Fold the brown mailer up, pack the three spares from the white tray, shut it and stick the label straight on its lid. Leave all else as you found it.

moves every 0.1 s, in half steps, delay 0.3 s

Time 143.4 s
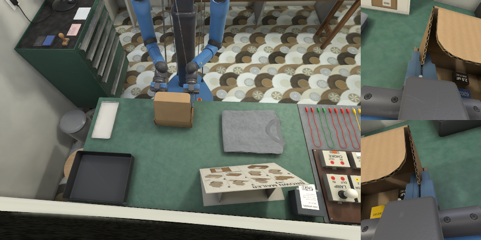C563 R451741395486530406401502515006e432733525 L502741389493529405400498507006e549733512

hold
R500500500500500500500 L500502500500500500500
hold
hold
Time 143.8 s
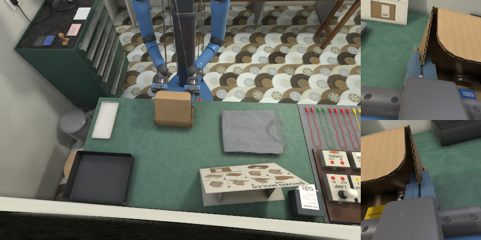C563 R451743396487519403401502513006e431732528 L502743390491519402400498509006e551732515

R500500500500500500520
hold
L499500499
hold
hold
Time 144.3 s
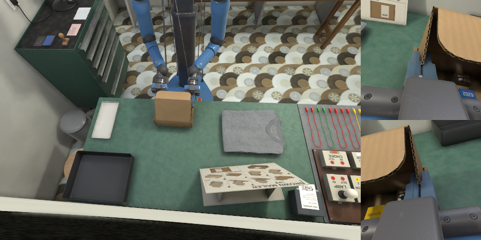C563 R451743396487519403401502513006e431732528 L502743391491519402400498508006e551732515

hold
R499500499
hold
R500500503
R504494528
R508488553
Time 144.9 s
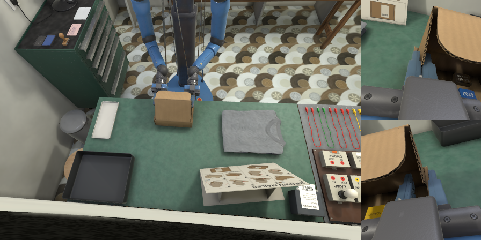C563 R451743396487519403401502513026e431732528 L502743390491519402400498508006e551732515

R508482565504498501500
R510478566508496500500
R510470563517492499500
R511462556527488500500
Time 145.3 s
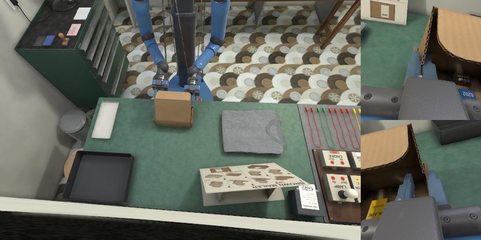C563 R452741406488520403401501513026e427730536 L502743390491519402400498508006e551732515

R519458542533484500500
R529454524535484500500
R547448500535484500500
R561442481533484500500
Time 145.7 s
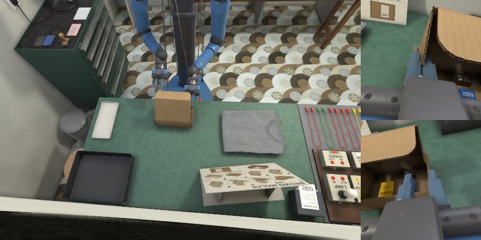C563 R455733418496537407400500505026e422728542 L502743390491519402400498508006e551732515

R567444466531486502500
R566452458528490502500
R560468452518494501500
R552482450511496500500
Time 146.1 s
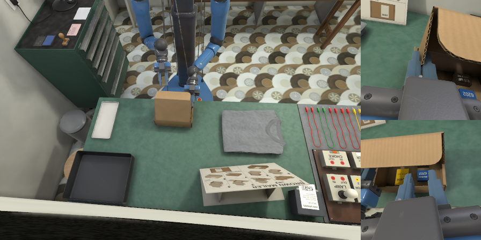C563 R467722416505559419400499494026e433733521 L502743390491519402400498508006e551732515

R540494450
R532502453
R527512462
R520516472
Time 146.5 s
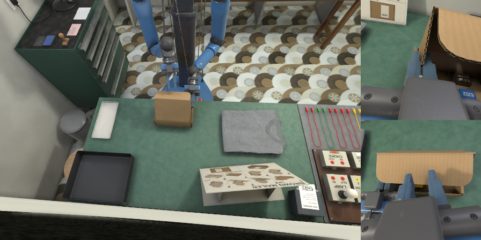C563 R479717404507567426400500490026e445731500 L502743390491519402400498508006e551732515

R509522484
R503522494
R500514500
R499506501
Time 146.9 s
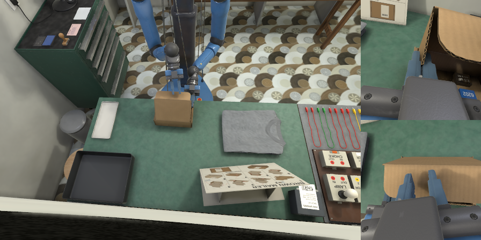C563 R483721399507567426400500490026e447731497 L502743390491519402400498509006e551732515

hold
hold
hold
hold
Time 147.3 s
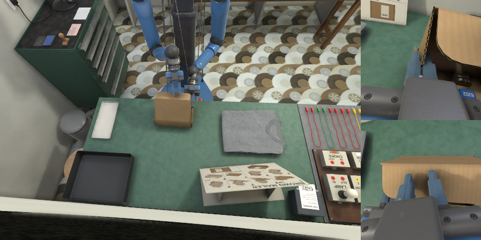C563 R483723399507567426400500490026e446731498 L502743390491519402400498508006e551732515

R499500499
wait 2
L500500500500500500540
L500500500500500500540
L500500500500500500540
L500500500500500500540
L500500500500500500540
L500500500500500500540
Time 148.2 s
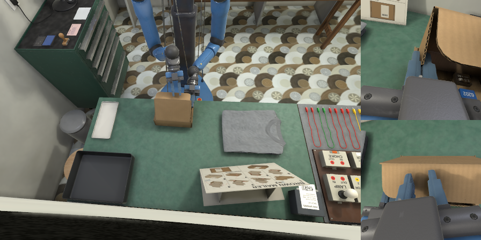C563 R483723399507567426400500490026e446731498 L502743390491519402400498509014e551732515

L500500500500500500540
L500500500500500500540
hold
hold
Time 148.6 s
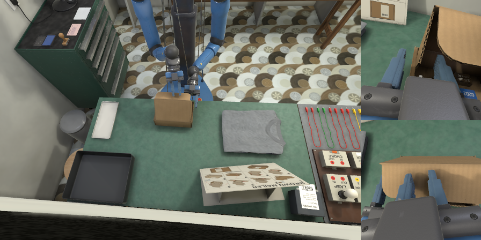C563 R483723398507567426400500490026e446731498 L502743390491519402400498509064e551732515

hold
hold
L500496511
L501492534
L508488548501500499500
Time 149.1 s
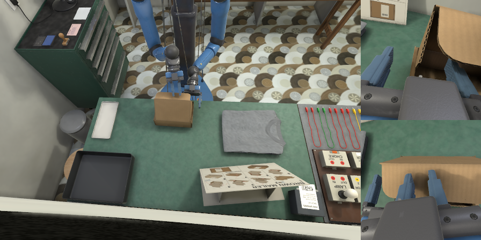C563 R483723398507567426400500490026e446731498 L502743390491519402400498509090e551732515

R500500500 L515486549504502498500
L527486536510506498500
L539486517515510495500
L540486501518514495500
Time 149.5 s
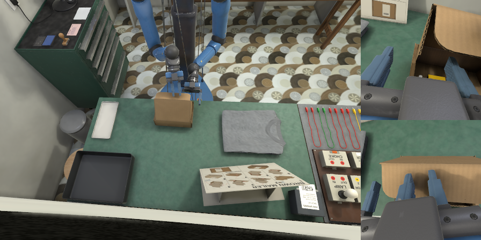C563 R483723398507567426400500490026e446731498 L504741399491521403400498509090e556730521

L534484490515516495500
L531484485513518495500
L528486482513520495500
L525482476513526495500
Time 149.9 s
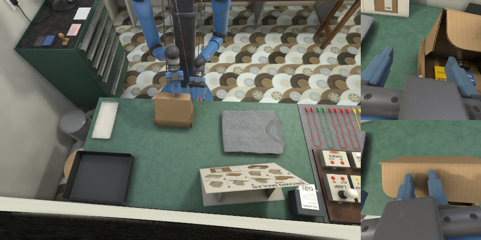C563 R483723398507567426400500490026e446731498 L511738401484531406401500517090e554729528

L523480472514534494500
L520478469514536494500
L517476461512544492500
L515476448512554492500
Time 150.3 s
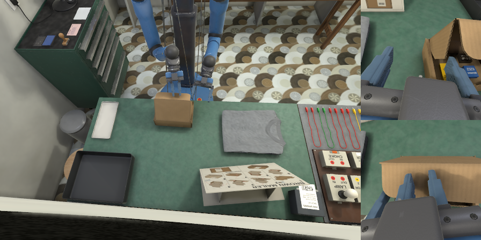C563 R483723398507567426400500490026e446731498 L517735397469541414406501534090e545731522

L512480437511560491500
L503486432511562491500
L493492428512560492500
L483496427514558494500
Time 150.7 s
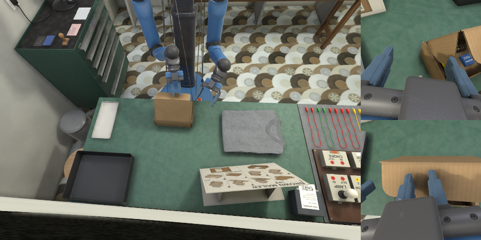C563 R483723399507567426400500490026e446731498 L521729387444550434424501566090e545733493

L466504436528546499500
L450514451545528501500
L439522468557512501500
L436526484559498500500
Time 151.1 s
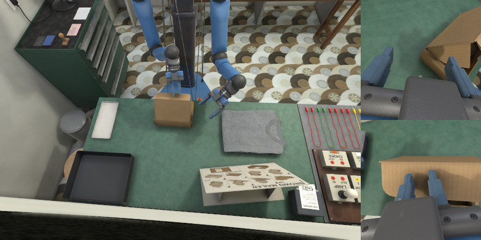C563 R483723398507567426400500490026e446731498 L519728371424558470461495592090e550721458

L435530491561492499500
L429530494559490500500
L425524499548492501500
L424522506534494499500
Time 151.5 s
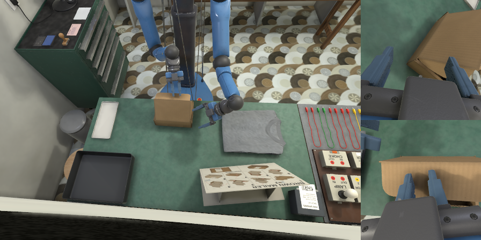C563 R483723398507567426400500490026e446731498 L506733365422562502468456584090e546708441

L424516512518496501500
L427512517506498500500
L452508513
L482502505
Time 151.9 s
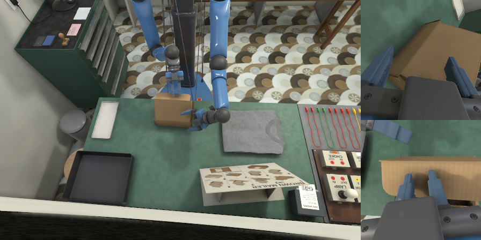C563 R483723398507567426400500490026e446731498 L489739365421558519464431563090e539701434

hold
hold
hold
hold
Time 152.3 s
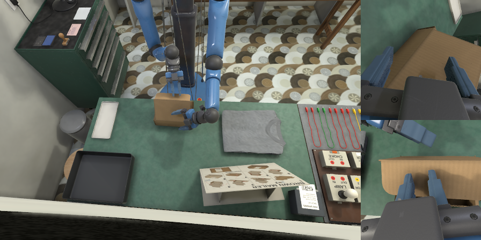C563 R483723398507567426400500490026e446731498 L480740367421558519464431563090e536702435

L503506514496500502500
R501502501 L504510525490500502500
R506506505497500500500 L504510525490500502500
R510514512494498500500 L501508520490500502500
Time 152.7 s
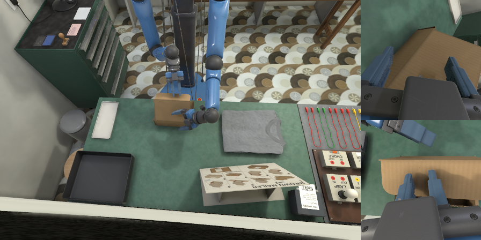C563 R483723398507567426400500490026e446731498 L481740368421558518464432564090e536704437

R513522518490498499500 L502508515490500502500
R514528521486500498500 L501510514493500502500
R514532521483500498500 L501510514494500500500
R516534521483500498500 L502512513493500499500
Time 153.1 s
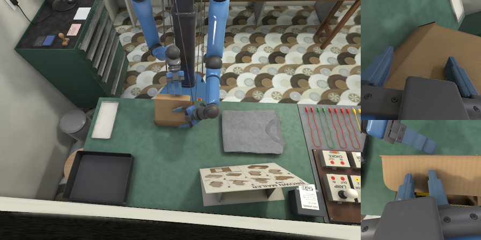C563 R484726401508563423401500490026e444732503 L481742372420558513465436569090e537711444

R515538516483500498500 L500510511492502500500
R513542512483500498500 L502510510493502502500
R510542509481500496500 L500508508493500502500
R509538505480500498500 L500508506
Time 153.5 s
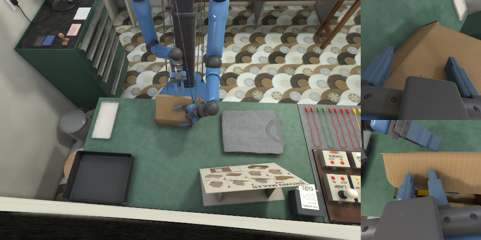C563 R487733405508553416400500490026e438733513 L482744375420559510465440572090e537715448

R507534501482500499500 L500506506494500500500
R506530497483498498500 L500504503
R501528496484498496500 L501504501497500500500
R500526494487500499500 L500504500497500500500
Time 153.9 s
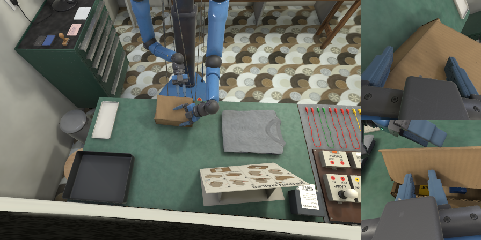C563 R489741407508540409400499490026e433733519 L482746377419559508465443575090e538717451

R498516496493500499500
hold
hold
hold
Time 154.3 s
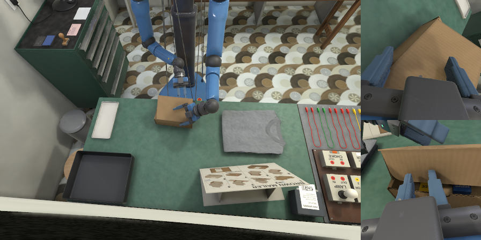C563 R490746406510531405401500490026e431733521 L482747377419559506465445576090e538717453

R498506496496502499500 L502502504493504499500
R498510496490502499500 L502504507484508496500
R499510501 L500506508481510496500
R500508506 L500506508483510495500
R499502507500500500500 L500510508484508494500
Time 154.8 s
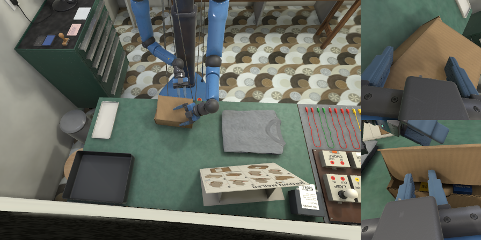C563 R490747406510528404400500490026e430733521 L482747377420560505467448579090e538718454

R499498510 L500512508486508495500
R502494518 L502512507486510495500
R504492531 L502512507484510494500
R505486554 L500510506481510494500
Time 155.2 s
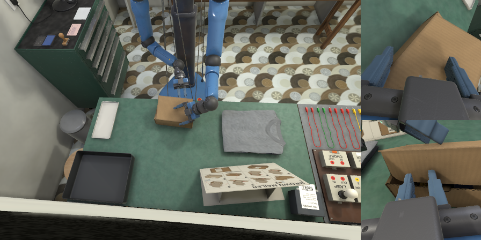C563 R490749408510527404401500490026e429733523 L482747379422562503471460587090e537720456

R507480566 L500510506481512494500
R505486545 L500510506481512494500
L500512506481510494500
L502512504484510494500
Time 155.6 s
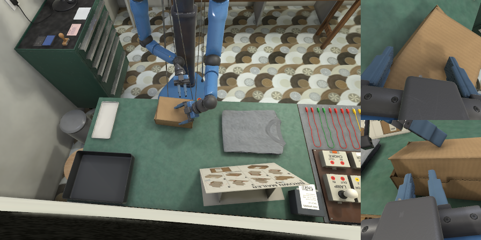C563 R491746417510526404401500490026e423732526 L482749380424565501476471593090e537721458

L500512503487510493500
L500512503490508496500
L500512500
hold
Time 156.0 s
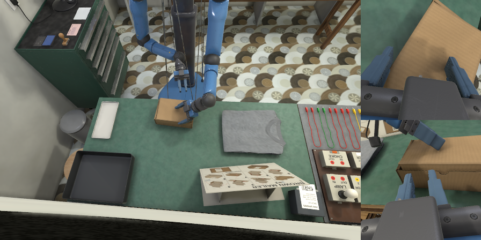C563 R491745421510526404401500490026e422732526 L482751381427568499483483597090e537722460

L500508500499500499500
hold
hold
hold
